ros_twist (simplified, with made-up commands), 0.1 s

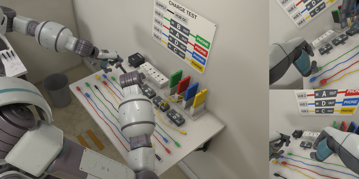R 629 60 954, -1 57 -82, 100 -3 -4, 11, tips 22 35 153, 23 79 154, 9 54 92. L 626 249 903, 16 -3 -99, -98 8 -16, 11, tips 24 -36 133, 26 -80 135, 8 -54 93. Base. Camera 73 -696 1882, 41 55 -73, 80 -60 0

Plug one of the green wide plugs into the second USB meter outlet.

right_twist: {linear: {x: -0.001, y: 0.165, z: -0.032}, angular: {x: 0.67, y: -0.03, z: 0.03}}
right_gripper: {position: 0.015}
right_thumb: {thumb_x: 0.000, thumb_y: 0.000, thumb_z: 0.000}
right_index: {index_x: 0.000, index_y: 0.000, index_z: 0.000}
right_middle: {middle_x: 0.000, middle_y: 0.000, middle_z: 0.000}
left_twist: {linear: {x: 0.017, y: 0.094, z: -0.141}, angular: {x: 0.02, y: 0.39, z: 0.22}}
left_gripper: {position: 0.011}
left_thumb: {thumb_x: 0.000, thumb_y: 0.000, thumb_z: 0.000}
left_index: {index_x: 0.000, index_y: 0.000, index_z: 0.000}
left_middle: {middle_x: 0.000, middle_y: 0.000, middle_z: 0.000}
cmd_vel: {linear: {x: 0.000, y: 0.000}, angular: {z: 0.00}}
